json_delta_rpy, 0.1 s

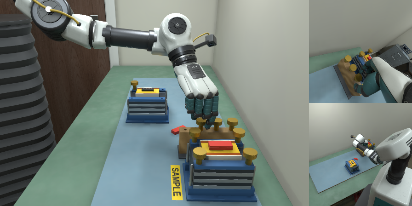R 448 -671 110, 0 0 -100, -1 -100 0, 21, tips 15 22 124, 15 72 125, 6 43 74, -10 40 66, -22 39 60. Base. Camera 97 -1089 398, 43 80 -41, 88 -48 -1

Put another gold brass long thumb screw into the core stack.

{"arm": {"grip": 0.15, "thumb": {"thumb_x": 0.1, "thumb_y": 5.8, "thumb_z": -1.0}, "index": {"index_x": -0.2, "index_y": -3.8, "index_z": -1.0}, "middle": {"middle_x": 0.0, "middle_y": 0.0, "middle_z": -1.0}, "ring": {"ring_x": 0.0, "ring_y": 0.1, "ring_z": -1.0}, "little": {"little_x": 0.8, "little_y": 0.0, "little_z": -1.1}}}
